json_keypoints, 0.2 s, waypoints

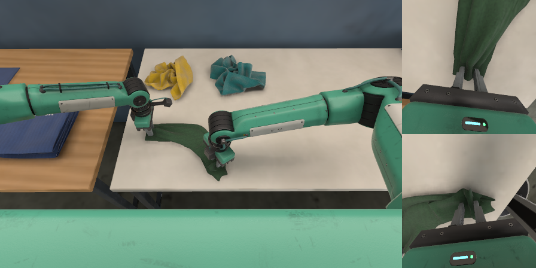R 422 -56 20, -1 0 -100, -85 -53 1, 23. L 557 201 19, 0 0 -100, -100 -1 0, 23. Base. Head 0 57. Camera 125 1 665, 54 0 -84, 0 -100 0
{"right": {"points": [423.0, -56.3, 140.3, 440.0, -44.9, 20.1, 403.4, -67.6, 20.5]}, "left": {"points": [557.1, 201.9, 138.8, 536.0, 201.2, 18.7, 578.6, 201.8, 18.8]}, "base": [0.0, 0.0, 0.000], "head": [-0.002, 1.000]}

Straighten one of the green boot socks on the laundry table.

{"right": {"points": [423.0, -57.1, 139.7, 439.9, -45.6, 19.5, 403.3, -68.3, 19.9]}, "left": {"points": [556.9, 202.0, 138.5, 535.9, 201.3, 18.5, 578.6, 202.0, 18.6]}}
